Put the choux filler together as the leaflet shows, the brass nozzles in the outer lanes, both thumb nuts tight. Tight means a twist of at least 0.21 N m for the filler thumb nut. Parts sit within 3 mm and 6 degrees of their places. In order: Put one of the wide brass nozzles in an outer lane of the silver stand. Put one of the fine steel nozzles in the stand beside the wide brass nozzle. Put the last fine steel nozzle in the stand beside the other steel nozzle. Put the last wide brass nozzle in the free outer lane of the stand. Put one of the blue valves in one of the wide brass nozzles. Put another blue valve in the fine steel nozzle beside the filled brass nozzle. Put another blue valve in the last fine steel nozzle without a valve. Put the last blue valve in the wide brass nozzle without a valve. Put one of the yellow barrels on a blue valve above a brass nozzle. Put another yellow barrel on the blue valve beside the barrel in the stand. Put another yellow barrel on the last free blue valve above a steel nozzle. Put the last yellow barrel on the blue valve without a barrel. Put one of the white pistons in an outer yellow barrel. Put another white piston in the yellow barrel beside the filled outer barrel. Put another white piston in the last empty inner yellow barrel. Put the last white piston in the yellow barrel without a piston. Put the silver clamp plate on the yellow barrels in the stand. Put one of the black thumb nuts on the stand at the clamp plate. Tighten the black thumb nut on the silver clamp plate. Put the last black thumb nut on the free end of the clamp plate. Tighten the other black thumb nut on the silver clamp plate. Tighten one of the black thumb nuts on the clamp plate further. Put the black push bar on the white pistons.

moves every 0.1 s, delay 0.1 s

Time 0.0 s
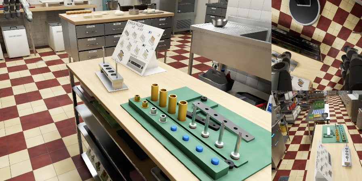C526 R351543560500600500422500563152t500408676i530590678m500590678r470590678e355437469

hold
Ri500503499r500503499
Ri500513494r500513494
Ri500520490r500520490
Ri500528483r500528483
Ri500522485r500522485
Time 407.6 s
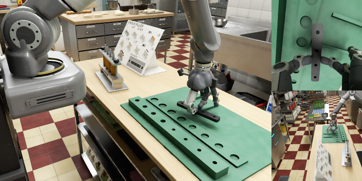C526 R562617455503600503570496571020t500476659i530601674m500519661r470598676e512472412

R469471526499483501500e482479502
R463471531500479501500e482481502
R461473532500476500500e481482505
R461475533500474500500
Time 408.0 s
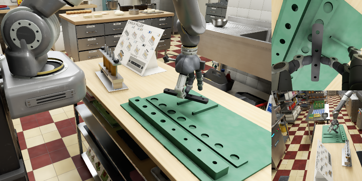C526 R549605466502600503550497587020t500476659i530601674m500519661r470598676e504462414

R461477532499473501500
R463479531499474501500
R465481530500474501500
R466481529500474501500
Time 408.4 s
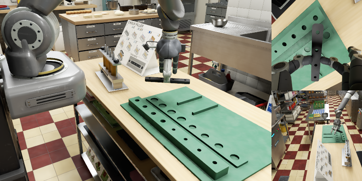C526 R531594480501600503511497599020t500476659i530601674m500519661r470598676e496456417

R467482528500474501500
R467483528500473501500
R467484528500473500500
R467484528500474500500
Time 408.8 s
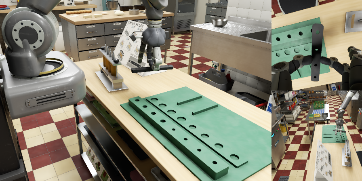C526 R516586493500600503469497595020t500476659i530601674m500519661r470598676e492453420

R467485528499474500500
R468486528499474500500e500504511
R468486528500474501500e501505511
R468486528500474501500e499504513
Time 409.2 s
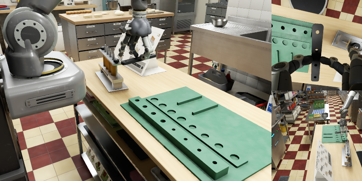C526 R501580506499600501434499575020t500476659i530601674m500519661r470598676e490453425

R466486529500473500500
R465487529500473500500
R465488530500474500500
R464488530500474500500
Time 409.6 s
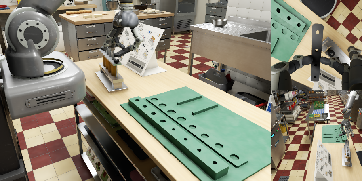C526 R486573518499600501409498541020t500476659i530601674m500519661r470598676e489455432

R463489531500474500500
R461491534501474500500
R459493535501474500500
R459496534500476500500
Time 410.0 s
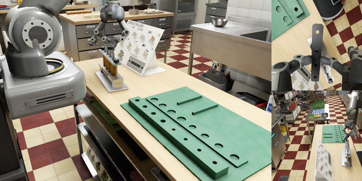C526 R469569533498600500400498500020t500476659i530601674m500519661r470598676e486460444

R460500533500479500500
R467507528501484500500e492519529
R476511520501488500500
R486512512501493500500
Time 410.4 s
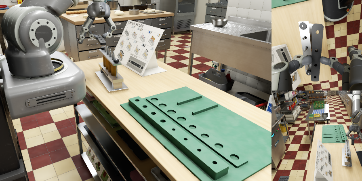C526 R452569547499600499405498468020t500476659i530601674m500519661r470598676e481467458

R493511506501496500500
hold
R500501500
hold
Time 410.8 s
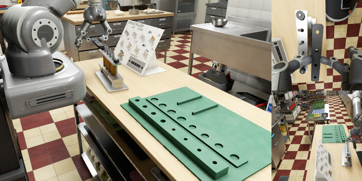C526 R448574551499600499408499461020t500476659i530601674m500519661r470598676e480471463

hold
R504500502
R510500504
R518501506
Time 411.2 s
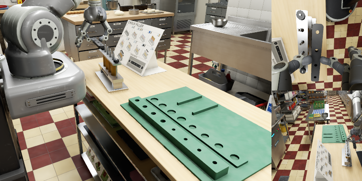C526 R449574551499600500408499461020t500476659i530601674m500519661r470598676e480472463

R523503509500500501500
R524506510
R522508509500501500500
R515509506
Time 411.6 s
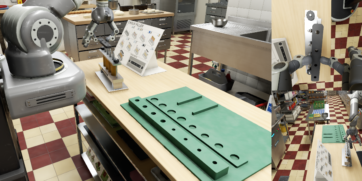C526 R458575555498600500408498461020t500476659i530601674m500519661r470598676e483475464

R508508503
R503504501
hold
hold
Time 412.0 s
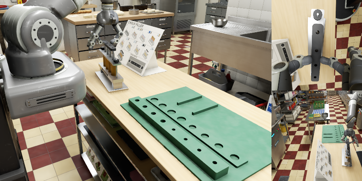C526 R462579557498600500408498461020t500476659i530601674m500519661r470598676e484478466

R500500500
R501502500
R501504500
R501505499
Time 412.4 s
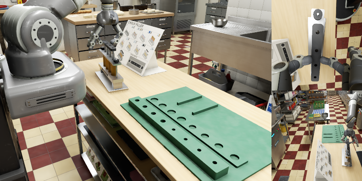C526 R463579557498600500408498461020t500476659i530601674m500519661r470598676e484478466

R500505499
R500505500
R500505500
R500505500
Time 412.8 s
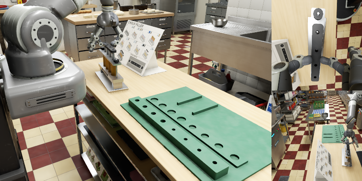C526 R463581557498600500408498462020t500476659i530601674m500519661r470598676e484479466

R500505499
R500503499
hold
hold
